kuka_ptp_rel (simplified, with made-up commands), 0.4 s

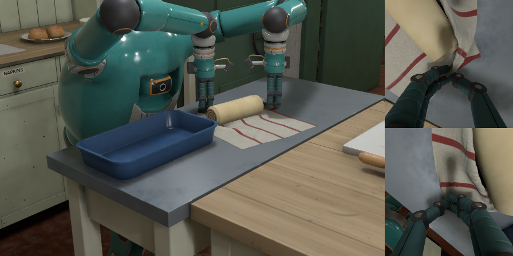R joints 147 52 -92 123 114 -74 132, 364 -22 19, -1 0 -100, 82 -58 -1, 0, tips 0 -6 147, 12 5 148, -12 5 147. L joints 129 61 -78 101 -75 92 -161, 511 109 30, 0 0 -100, -64 77 0, 0, tips 0 5 147, 12 -6 148, -12 -5 148. Torso joints 321. Base. Camera 1376 -1103 521, -65 67 -36, 72 70 -2

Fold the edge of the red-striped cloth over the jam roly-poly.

R: PTP_REL {A1 0.69, A2 0.99, A3 1.14, A4 0.57, A5 1.09, A6 -1.24, A7 -2.69}
L: PTP_REL {A1 2.30, A2 4.21, A3 1.44, A4 6.59, A5 3.24, A6 1.45, A7 11.85}
